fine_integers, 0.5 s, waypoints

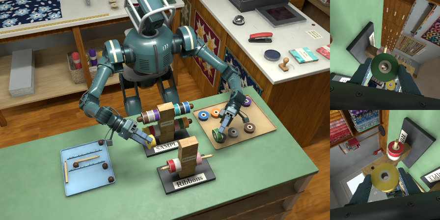R 668 -204 214, 57 70 -43, -44 -18 -88, 57. L 673 136 138, 62 -74 -26, 32 -7 95, 56. Base. Camera 1418 -374 1219, -65 22 -73, 32 95 -1
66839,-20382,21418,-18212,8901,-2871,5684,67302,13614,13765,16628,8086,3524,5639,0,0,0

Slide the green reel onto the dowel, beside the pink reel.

68168,-21542,14463,-16510,10794,-2917,4857,69156,11064,13244,15952,8175,2886,4792,-1,1,0
